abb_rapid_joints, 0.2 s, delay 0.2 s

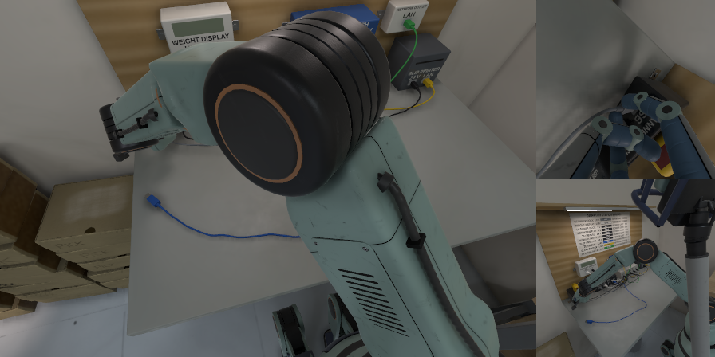R joints -38 29 90 -72 34 93, 587 328 887, 70 -1 -71, 71 -1 70, 22, tips 0 28 102, 14 -5 144, -12 -8 143. Torso joints 133. Base. Head -15 56. Camera 52 192 1371, 54 -14 -83, -26 -97 0
MoveAbsJ [-38.2,29.2,89.6,-71.6,33.6,92.6], vmax, fine, tool0;
g_MoveTo 22.4;
Set_thumb [0.0,28.4,102.2];
Set_index [13.8,-4.9,143.8];
Set_middle [-12.3,-7.9,143.0];
Set_torso [133.2];
Set_base [0.0,0.0,0.0];
Set_head [-14.9,55.9];

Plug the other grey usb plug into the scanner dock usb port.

MoveAbsJ [-37.3,30.3,87.7,-71.2,33.1,91.7], vmax, fine, tool0;
g_MoveTo 8.2;
Set_thumb [0.0,28.3,102.7];
Set_index [5.5,6.3,145.1];
Set_middle [-3.2,4.1,143.8];
Set_base [0.1,0.0,0.0];
